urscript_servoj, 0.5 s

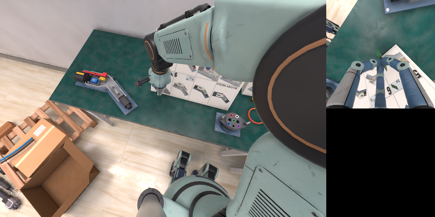R joints -51 22 104 -9 45 30, 289 386 119, 1 6 -100, 89 45 4, 1, tips 0 -8 146, 8 5 147, -7 3 146. Torso joints 189. Base. Camera 27 235 642, 32 16 -93, 45 -90 0
servoj([-0.8899, 0.3771, 1.8138, -0.1581, 0.7856, 0.5230])
rq_move(253)
set_thumb([0.000, -0.008, 0.146])
set_index([0.008, 0.005, 0.147])
set_middle([-0.007, 0.003, 0.146])
set_torso([0.189])
set_base([0.000, 0.000, 0.0000])

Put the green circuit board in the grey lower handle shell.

servoj([-1.0985, 0.6173, 1.4417, -0.1710, 0.9286, 0.0107])
rq_move(255)
set_thumb([0.000, -0.004, 0.144])
set_index([0.002, 0.001, 0.143])
set_middle([-0.001, 0.001, 0.143])
set_base([0.000, 0.000, 0.0001])
